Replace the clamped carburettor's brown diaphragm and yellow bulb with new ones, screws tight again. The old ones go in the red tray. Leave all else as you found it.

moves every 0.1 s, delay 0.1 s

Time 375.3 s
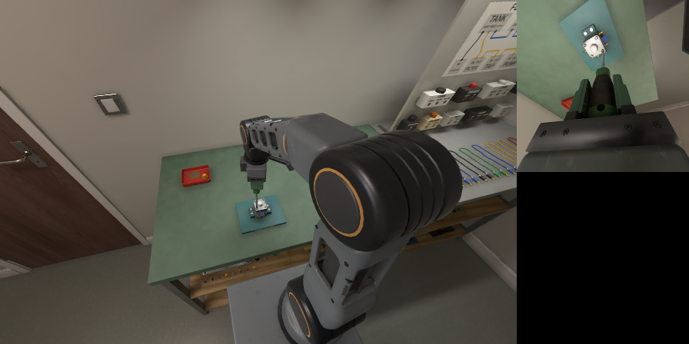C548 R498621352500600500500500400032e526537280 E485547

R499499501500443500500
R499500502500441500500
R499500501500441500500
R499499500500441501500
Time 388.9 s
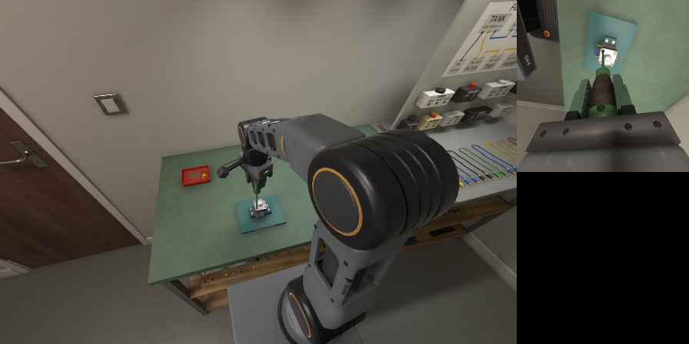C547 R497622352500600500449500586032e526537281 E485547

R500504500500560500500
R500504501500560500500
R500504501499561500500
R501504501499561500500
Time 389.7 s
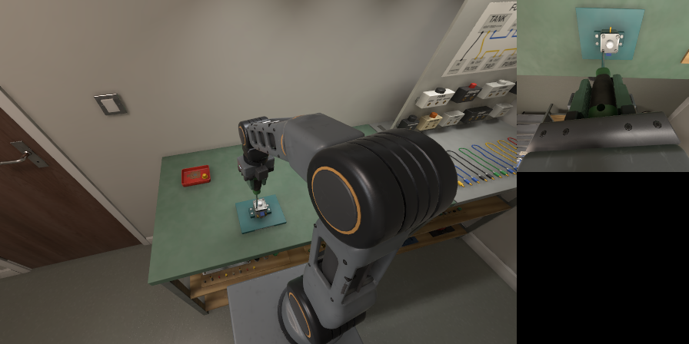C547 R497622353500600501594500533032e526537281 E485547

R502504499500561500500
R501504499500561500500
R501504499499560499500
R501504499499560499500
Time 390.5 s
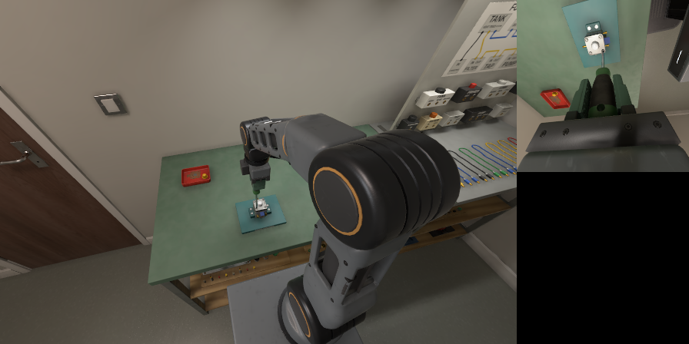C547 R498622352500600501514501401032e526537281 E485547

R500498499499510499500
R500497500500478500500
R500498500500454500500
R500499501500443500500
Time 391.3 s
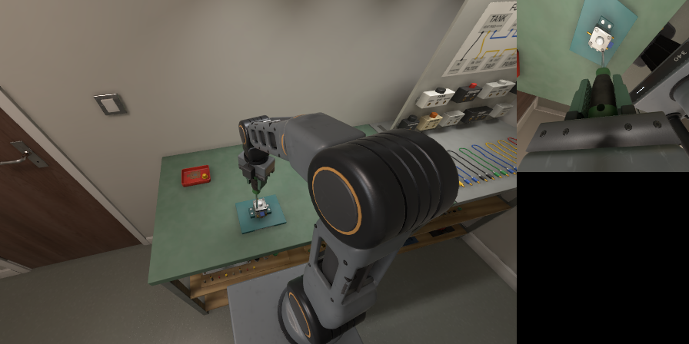C547 R498622352500600500587500450032e526537281 E485547

R500500500500440500500
R499500500500440500500
R499499500500441500500
R499499500500441500500
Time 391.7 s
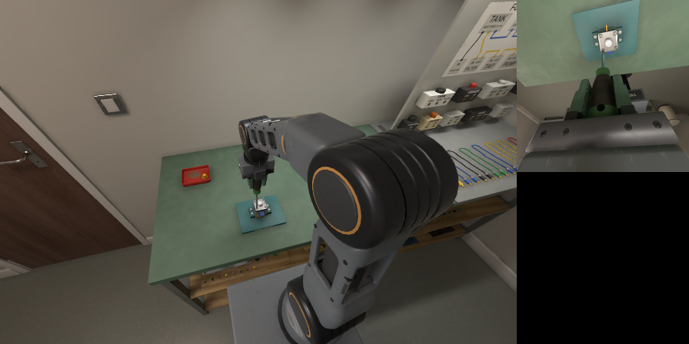C547 R497622353500600500593500536032e526537281 E485547

R499500499500440500500
R499500499500441500500
R500500499500441500500
R500500499500440500500
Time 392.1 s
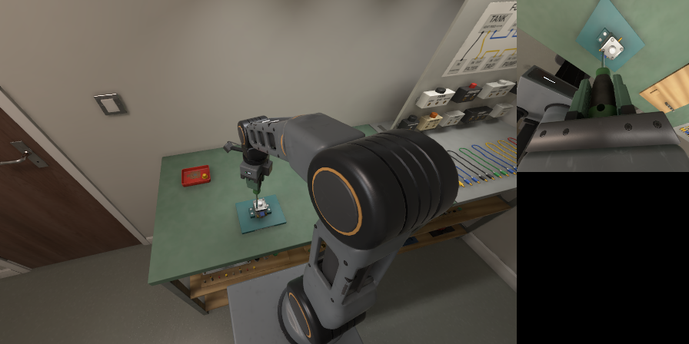C547 R497622352500600500531500595032e526537281 E485547

R500500499500440500500
R500499499499441500500
R501499499499441500500
R501500499500441501500
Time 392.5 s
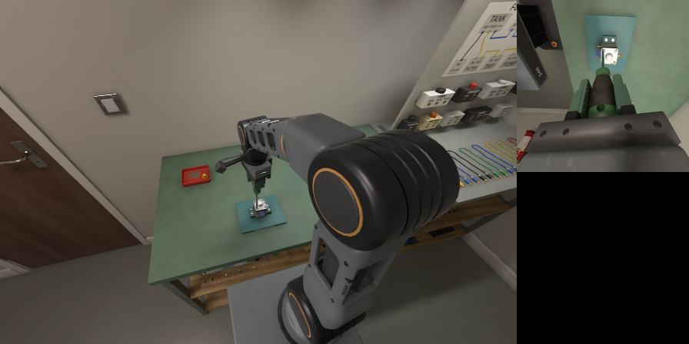C547 R497622352500600500446500584032e526537281 E485547

R501500499500441501500
R501500499500440500500
R501500500500444500500
R501502500500465500500
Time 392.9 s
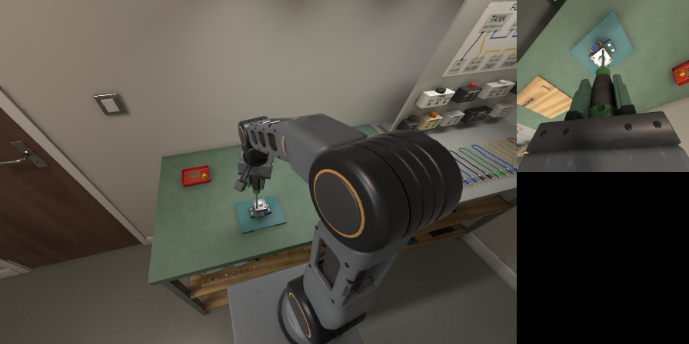C547 R497622351500600500401500511032e526537280 E485547

R501504500
R500504500500498500500
hold
hold
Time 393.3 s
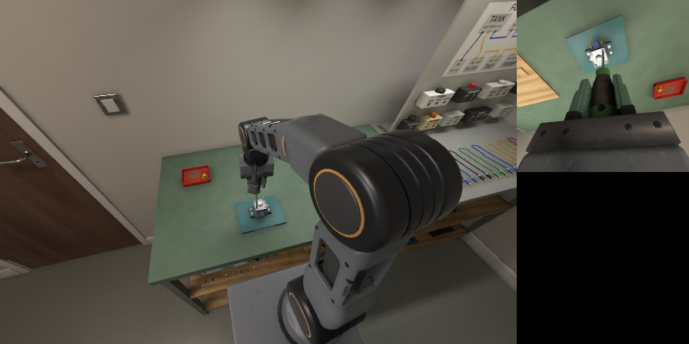C547 R497622352500600501400500490032e526537280 E485547

R500504500499525500500
R500504500500550500500
R499503500500560500500
R499503500500560500500
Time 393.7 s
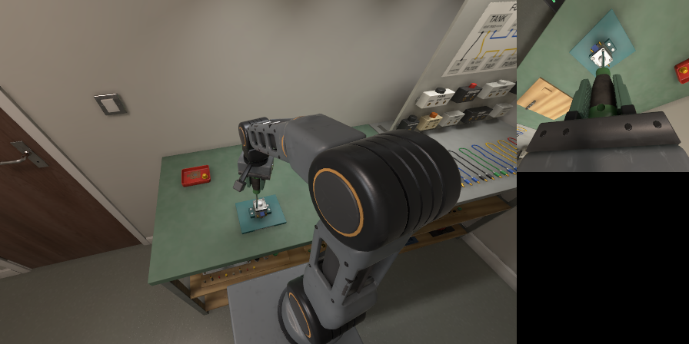C547 R497622352500600501407500536032e526537281 E485547

R499503500499560500500
R500503501499560500500
R500503501499561500500
R500503501500561500500
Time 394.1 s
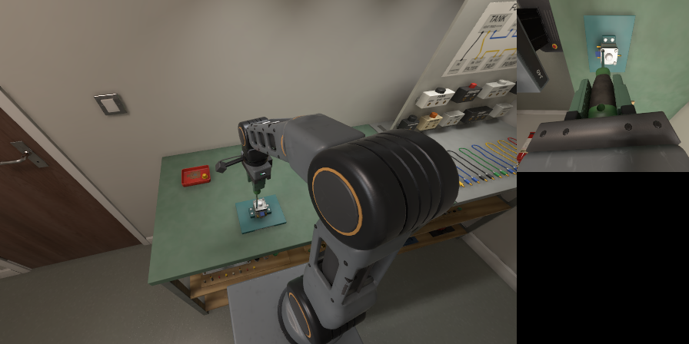C547 R497622352500600500468500595032e526537281 E485547

R500503500500560499500
R500503501500560499500
R501503501499560500500
R501503501500561500500
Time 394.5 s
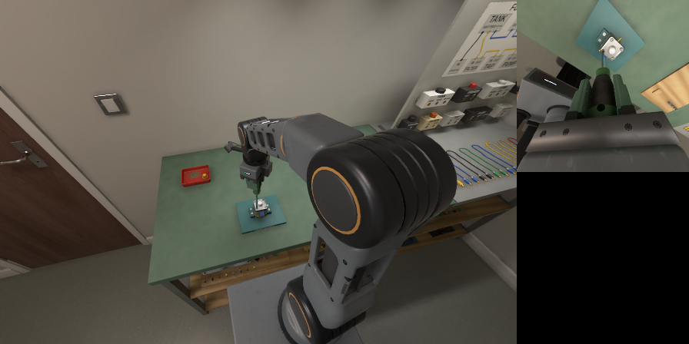C547 R497622353500600500554500584032e526537281 E485547

R501503500500561500500
R501503500500560500500
R502503500499560500500
R502503500499560500500
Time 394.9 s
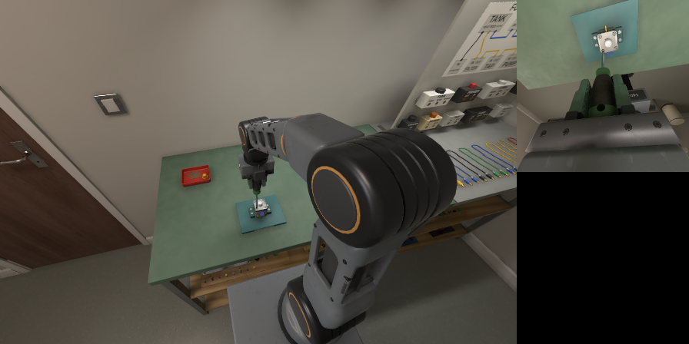C547 R497622353500600501599500511032e526537281 E485547

R501503499500561500500
R501503499500561499500
R501503499500560499500
R501503499499560500500
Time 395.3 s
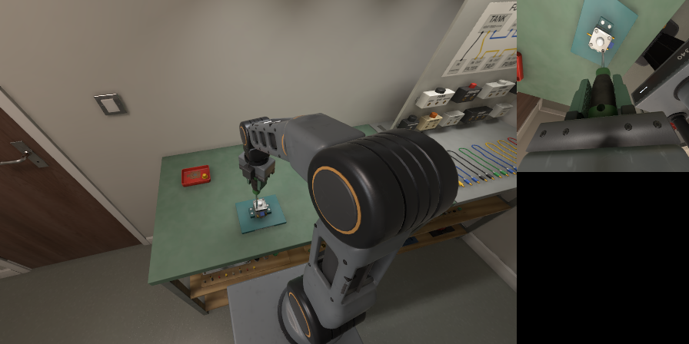C547 R498622353500600500571500430032e526537281 E485547

R501503498500560500500
R500503498500556499500
R500500499499536499500
R500498500499510500500
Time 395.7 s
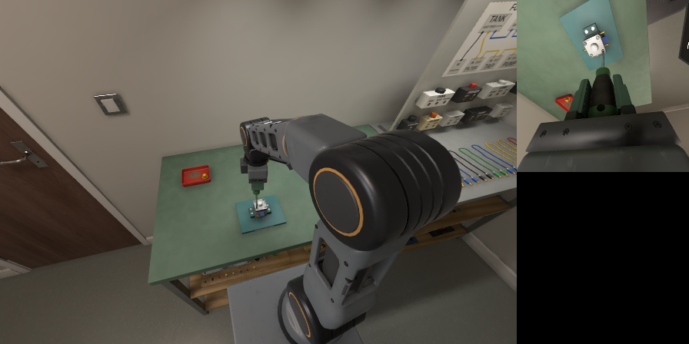C547 R498622352500600501498501400032e526537281 E485547

R500497500500478500500
R500498500500454500500
R500499501499443500500
R500500501499441500500
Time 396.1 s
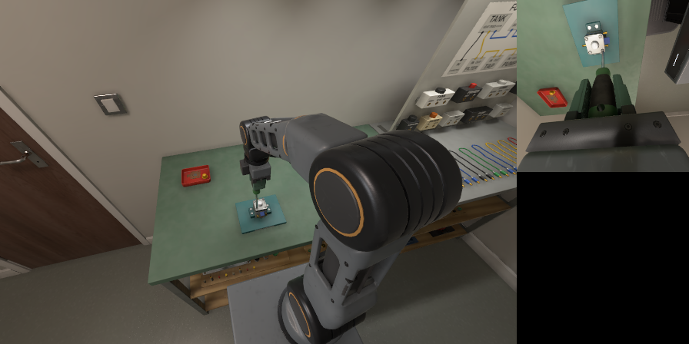C547 R498622352500600500538500407032e526537280 E485547

R499500501500441500500
R499500500500440500500
R499500501500440500500
R499500501500441500500
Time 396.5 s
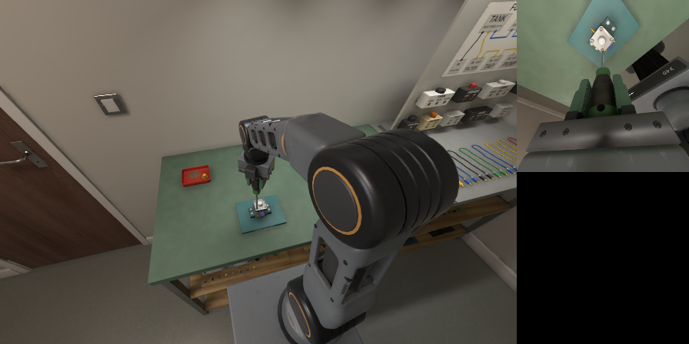C547 R498622352500600500596500471032e526537281 E485547

R499499500499441500500
R499499500499441500500
R499500500500441501500
R499500499500440501500
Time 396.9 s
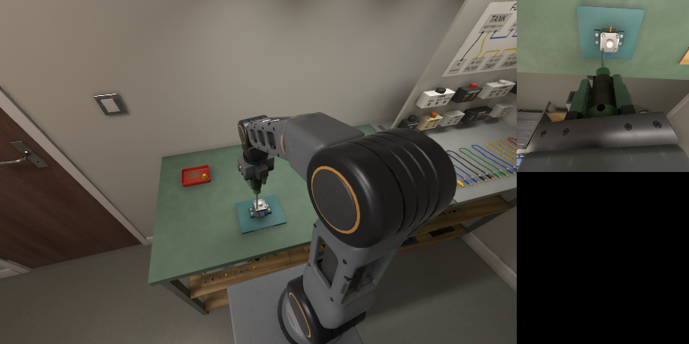C547 R497622353500600500583500556032e526537281 E485547

R500500499500440500500
R500500499500441500500
R500500499500441500500
R500499499500440500500
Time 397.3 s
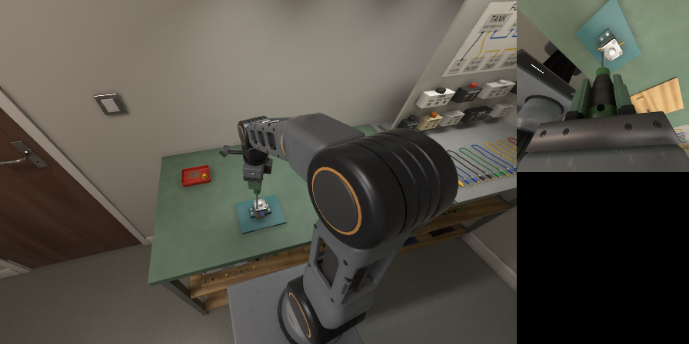C547 R497622352500600500509500600032e526537281 E485547

R500499499500440500500
R500500499500441500500
R501500499500441500500
R501500499499441500500
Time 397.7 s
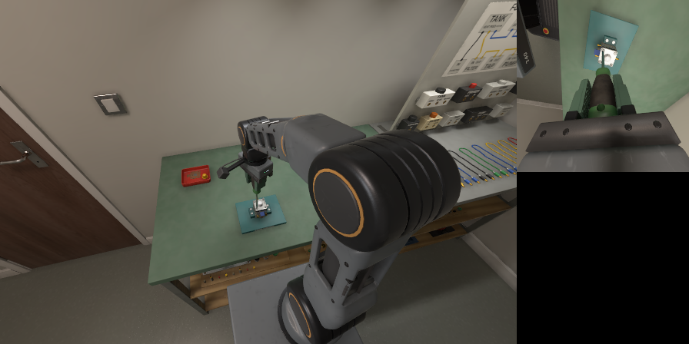C547 R497622352500600500428500570032e526537280 E485547

R501500499499440500500
R501500500500444501500
R501502500500465501500
R501504500
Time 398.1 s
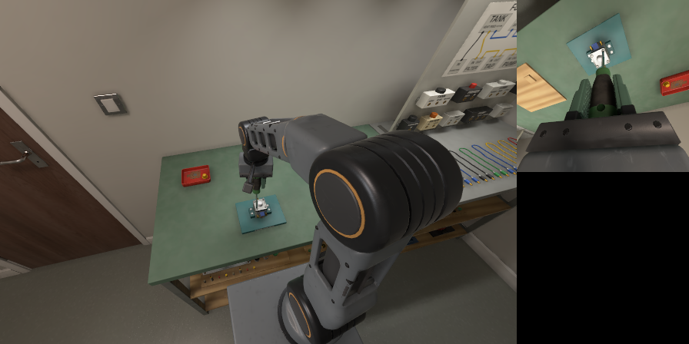C547 R497622352500600500400500495032e526537280 E485547

R500504500
hold
hold
R500503499499525500500
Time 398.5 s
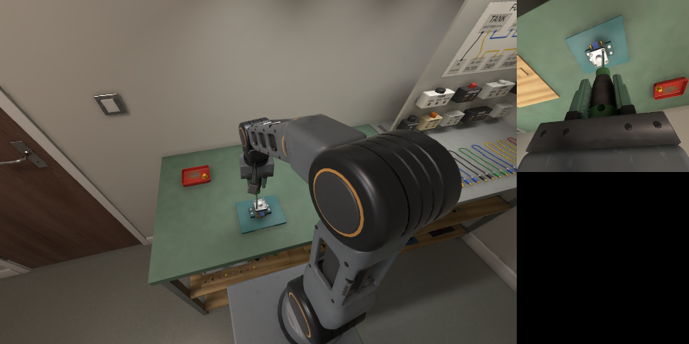C547 R498622352500600501400500491032e526537280 E485547

R499503500500549500500
R499504500500559500500
R499504500499560500500
R499504501499561500500
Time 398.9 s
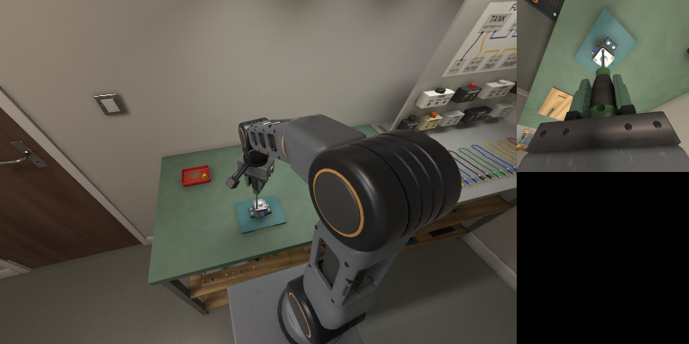C547 R497622352500600501417499555032e526537281 E485547

R499504501499561500500
R500504501499560500500
R500504501500560500500
R500504500500561500500
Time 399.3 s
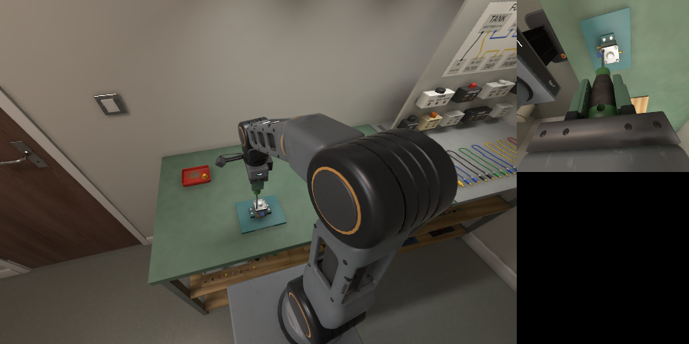C547 R497622352500600500490500599032e526537281 E485547

R500504501500561500500
R501504501499561500500
R501504501499561500500
R501504500500560500500
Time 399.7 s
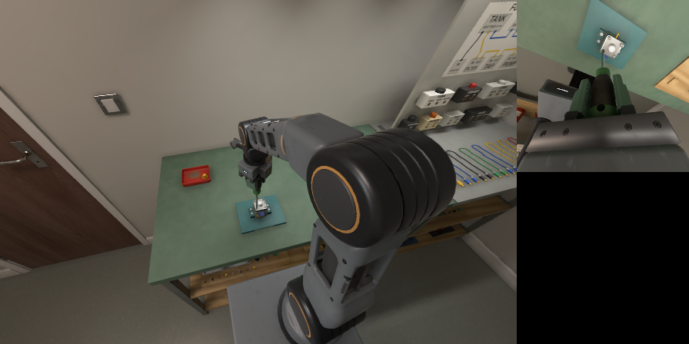C547 R497622353500600500571500570032e526537281 E485547

R501504500500560500500
R501504500499561500500
R501504500499561500500
R501504499500560500500
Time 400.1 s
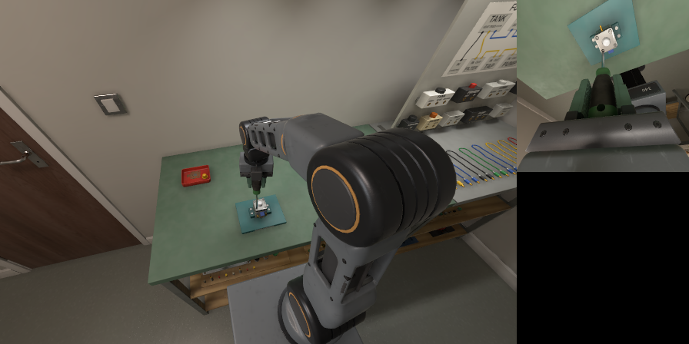C547 R498623353500600500599500489032e526537281 E485547

R501504499500560500500
R501504499499561500500
R501504499499561500500
R500504498500560499500
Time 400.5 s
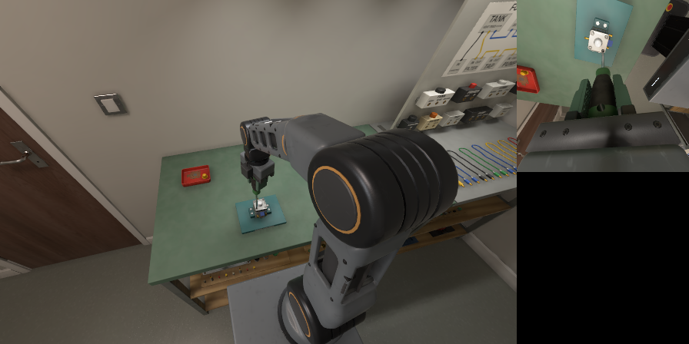C547 R498623353499600500554500416032e526537281 E485547

R500504498500556499500
R500504499499536500500
R501504500499514500500
hold
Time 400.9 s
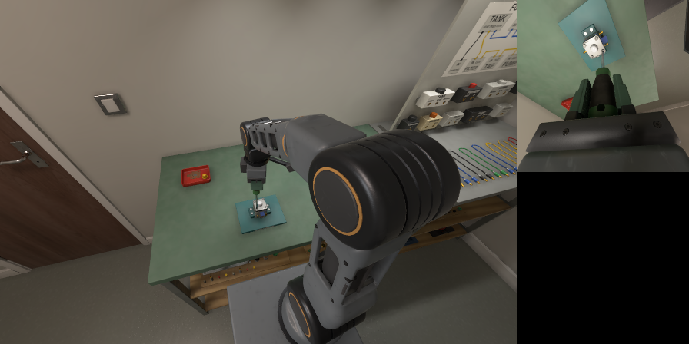C547 R498623352499600500493500400032e526537281 E485547

hold
R500498499
R500493499500497499500
R500488500500476500500
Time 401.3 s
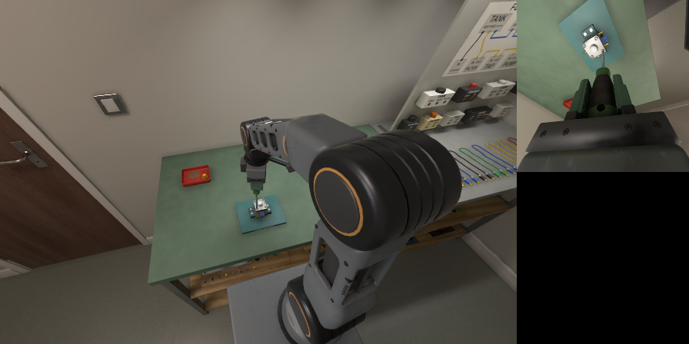C548 R498622352500600500493500400032e526537280 E485547

R500487501500454500500
R500492503499444500500
R500497503499442500500
R502500504500442500500
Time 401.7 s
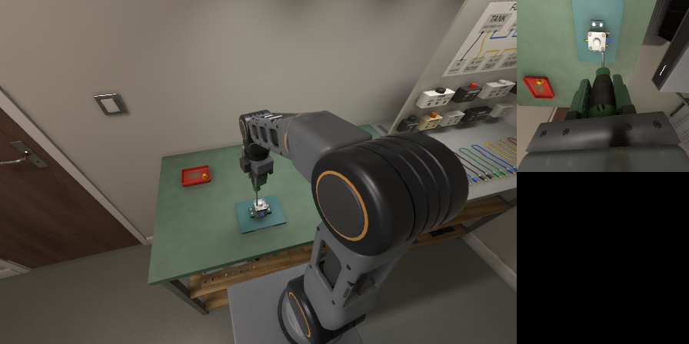C547 R498618353500600500556500417032e526537279 E485547

R503500506500442501500
R503500507500442501500
R503500508500442500500
R504500508500442500500
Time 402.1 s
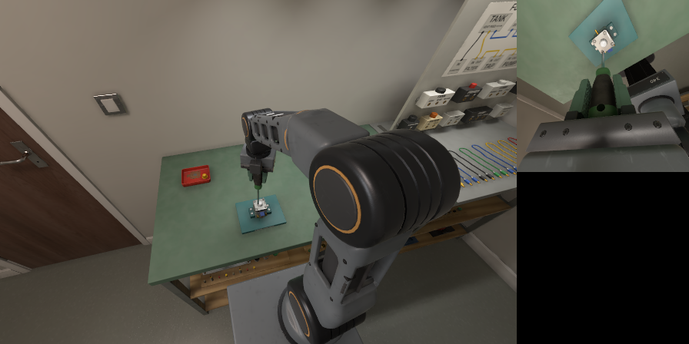C547 R499618355500600500599500490032e526537281 E485547

R504500509500442500500
R504500509500442500500
R504499508500442500500
R504499508500442500500
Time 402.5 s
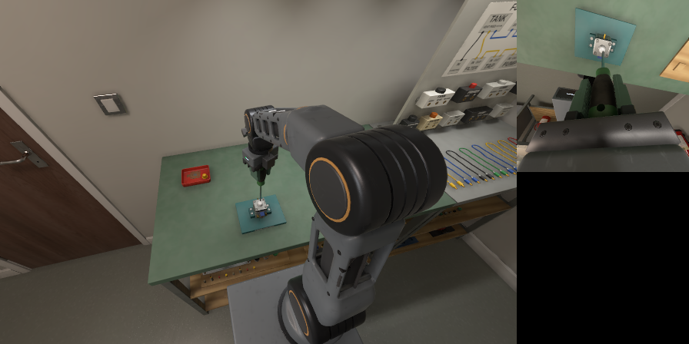C547 R501618359500600500572500569032e526538284 E485547

R504500507500442500500
R504501506500442500500
R504500505500442500500
R503499503500442500500
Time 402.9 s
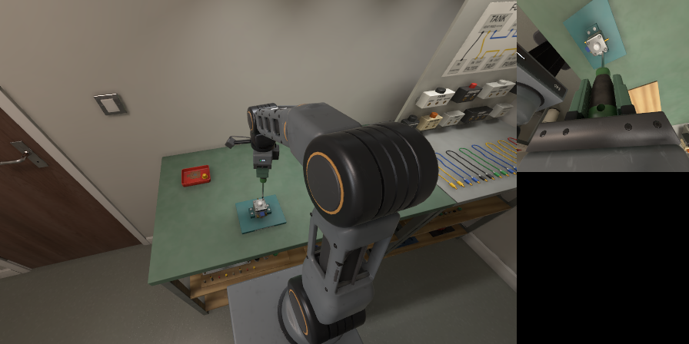C547 R503618362500600500494500600032e525538286 E485547

R502500502500442501500
R501502500500442501500
R501503499500441500500
R501504499500441500500
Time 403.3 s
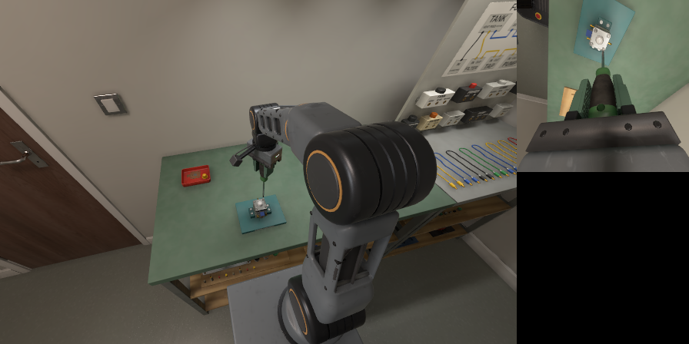C547 R504619362500600500420500560032e525538287 E485547

R501505500500446500500
R501505500500466500500
R500504500
R500505500500498500500
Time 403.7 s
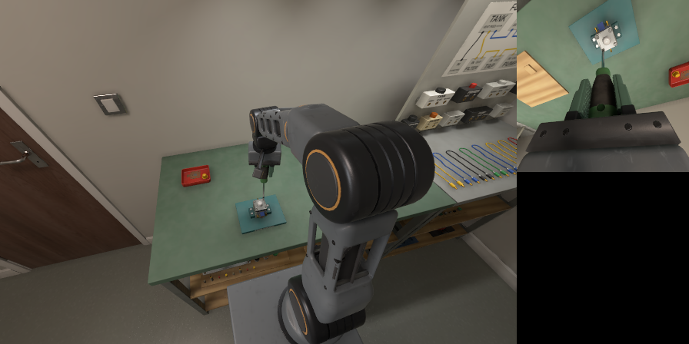C547 R504621362500600500400500501032e525539287 E485547

R500506500
hold
R500503499
hold
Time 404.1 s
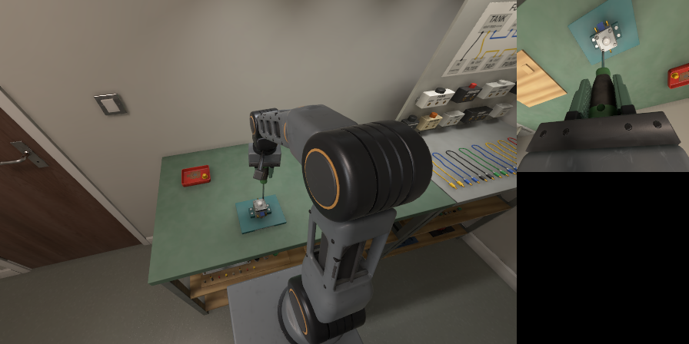C547 R504622362500600501400500501032e525539288 E485547

hold
R500503500499525500500
R500504500499549500500
R499504500499559500500
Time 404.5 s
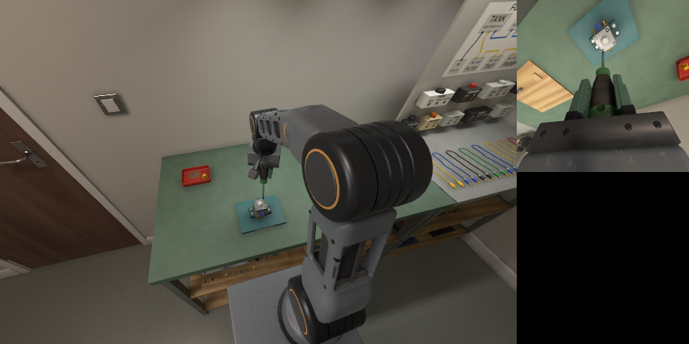C547 R504622362500600501403500525032e525539288 E485547

R499504500500560500500
R499504501499561500500
R500504501499561500500
R500504501499560500500
